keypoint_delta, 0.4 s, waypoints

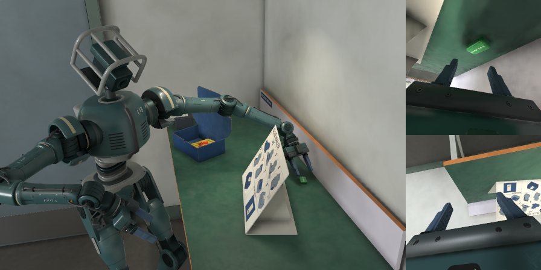R -199 717 906, 68 71 15, -23 1 97, 93. L 408 884 1473, 29 73 -61, 90 0 43, 64. Base. Camera 944, -2 42 91, 100 6 0

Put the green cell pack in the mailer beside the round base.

R500500500 L501540497500500501500501500 B500500500
